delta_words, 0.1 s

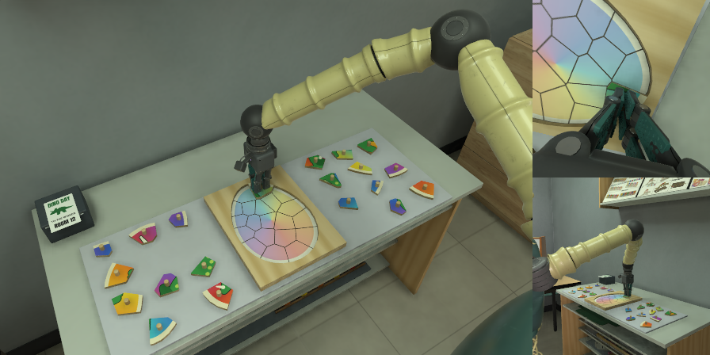R -35 896 837, 0 100 0, -51 0 86, 5. Camera 944, -1 72 69, 100 2 0

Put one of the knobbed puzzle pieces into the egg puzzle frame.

R up 1 open 15
